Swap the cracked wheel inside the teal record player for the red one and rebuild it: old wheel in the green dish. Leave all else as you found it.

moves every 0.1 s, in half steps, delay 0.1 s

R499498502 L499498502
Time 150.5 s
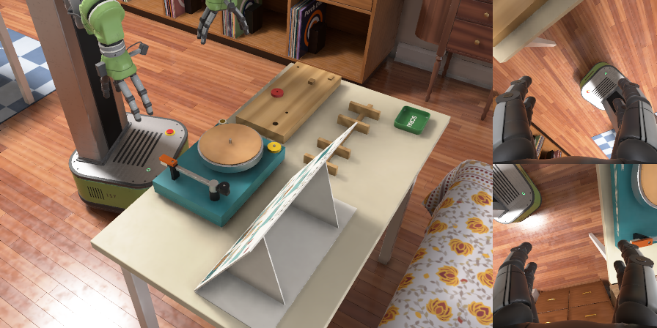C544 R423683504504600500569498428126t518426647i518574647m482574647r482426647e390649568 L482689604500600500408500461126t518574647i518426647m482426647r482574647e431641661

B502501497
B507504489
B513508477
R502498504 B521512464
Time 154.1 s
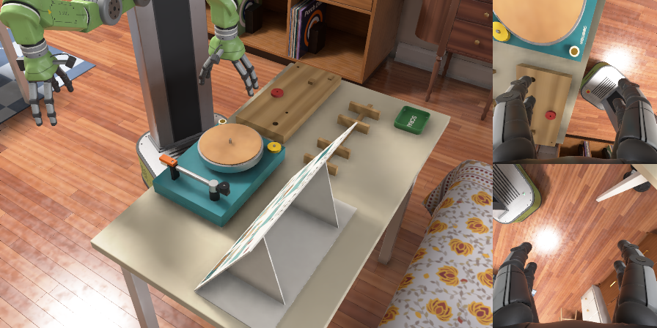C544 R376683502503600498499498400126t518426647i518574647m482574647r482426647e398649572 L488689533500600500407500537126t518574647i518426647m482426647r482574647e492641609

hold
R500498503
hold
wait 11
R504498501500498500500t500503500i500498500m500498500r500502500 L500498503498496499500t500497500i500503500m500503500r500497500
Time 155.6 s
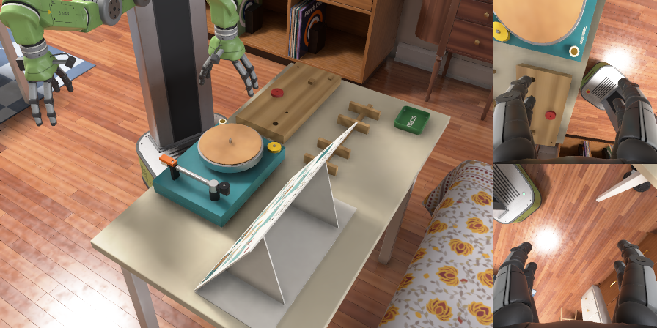C544 R376683502503600498499498400126t518426647i518574647m482574647r482426647e398649572 L488689533500600500407500537126t518574647i518426647m482426647r482574647e492641609

R510500497500496500500t500508500i500492500m500492500r500508500 L500500503498490499500t500492500i500509500m500509500r500491500
R517500495500494500500t500512500i500488500m500488500r500512500 L503500502496480499500t500488500i500512500m500512500r500488500
R525502491499490502500t500510500i500489500m500489500r500511500 L505502504496470499500t500489500i500511500m500511500r500489500
R534502486499486502500t500508500i500489500m500489500r500511500 L506502502493460499500t500492500i500511500m500511500r500489500
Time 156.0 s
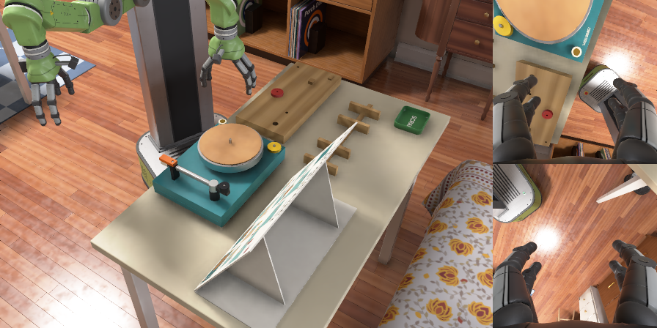C544 R378684501503600498502498400111t518436647i518564647m482564647r482436647e398649571 L488689532501600498404501527111t518564647i518437647m482437647r482563647e491642609

R542504482500484500500t500506500i500489500m500489500r500511500 L506504502491452498500t500494500i500511500m500511500r500489500
R547506479500480500500t500505500i500489500m500489500r500511500 L506504502488444499500t500495500i500511500m500511500r500489500
R551506477500478500500t500505500i500489500m500489500r500511500 L506504502488438499500t500495500i500511500m500511500r500489500
R555506479499478502500t500507499i500489496m500489496r500511496 L506504502487436500500t500493500i500511500m500511500r500489500
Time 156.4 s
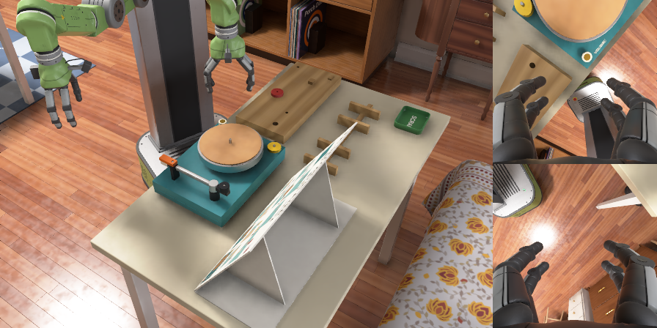C544 R387685496502600498515498401091t518444647i518551647m482551647r482449647e401650568 L489690532503600492400502491090t518555647i518449647m482449647r482551647e491646612

R556506481497480500500t500508499i500489492m500489492r500511492 L506504502486436502500t500492500i500511500m500511500r500489500
R556506481498480499500t500509500i500488487m500488487r500512487 L508506503485436503500t500491500i500512500m500512500r500488500
R555506482500478500500t500509496i500488487m500488487r500512487 L508504503485436503500t500491500i500505500m500505500r500495500
R555506485499478502500t500509493i500489491m500489491r500511491e519496489 L506504502483436505500t500491500i500505500m500505500r500495500
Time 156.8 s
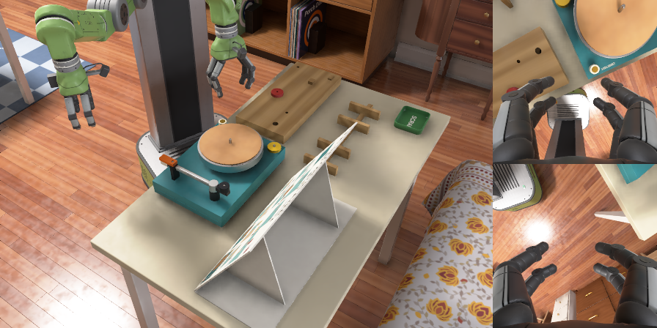C544 R399687492502600499530498405065t518454646i518535637m482535637r482465637e405652565 L491691532507599485415498447067t518546647i518462647m482462647r482538647e491653615

R555506485497480500500t500509490i500495496m500495496r500505496e520494491 L506504502482436506500t500491500i500504500m500504500r500496500e498518506
R554506487498480499500t500511488i500498499m500498499r500502499 L508506503484436508500t500498499i500505499m500505499r500495499
R556504488500480500500t500510491i500497500m500497500r500503500 L507504501481436508500t500489498i500519496m500519496r500481496
R557506489500480500500t500508495e521494489 L506506502481438508500t500496500i500501500m500501500r500499500
